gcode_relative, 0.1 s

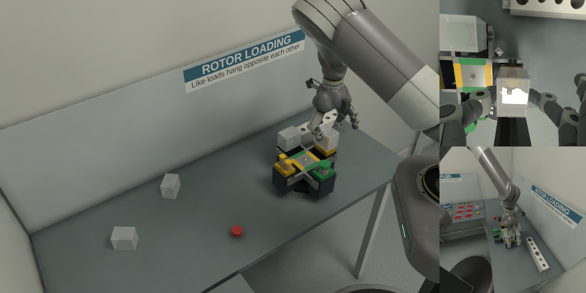R 284 -393 183, -2 -1 -100, -75 -66 3, 39, tips 0 -33 176, 30 100 175, 0 30 178, -30 95 176. Base. Camera 412 621 980, 17 -74 -65, -98 -17 -6

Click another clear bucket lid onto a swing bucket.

G91 G1 X-0.1 Y0.2 Z-7.1 A0.0 B0.0 C0.0 S24.6
